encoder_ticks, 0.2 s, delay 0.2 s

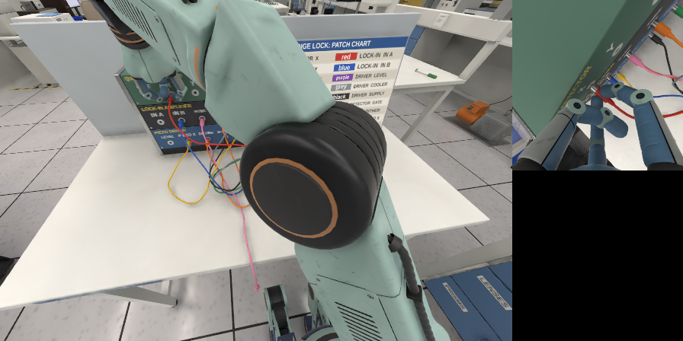R joints -45 24 39 -26 83 -146, 553 351 1079, 48 5 -88, -87 -8 -48, 18, tips 0 28 101, 11 7 144, -9 4 144. Torso joints 36. Base. Head -9 49. Camera 94 198 1276, 65 -10 -75, -15 -99 0
1534,2321,2488,1748,2994,392,18,0,28,101,11,7,144,-9,4,144,36,0,0,2048,1950,2603

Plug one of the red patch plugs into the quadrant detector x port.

1535,2328,2476,1745,2995,390,3,0,27,100,-4,-2,135,9,-3,132,36,0,0,2048,1948,2603
